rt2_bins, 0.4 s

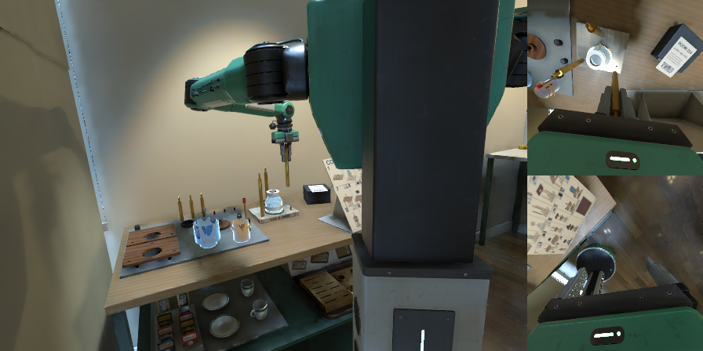R 480 -369 471, 0 0 -100, 0 -100 0, 110. L 609 266 260, 0 0 -100, 52 -85 0, 15. Base. Camera -578 164 461, 96 17 -22, 16 -98 -7

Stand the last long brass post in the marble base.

0 128 128 128 128 128 128 0 129 122 125 127 129 126 255 128 128 128
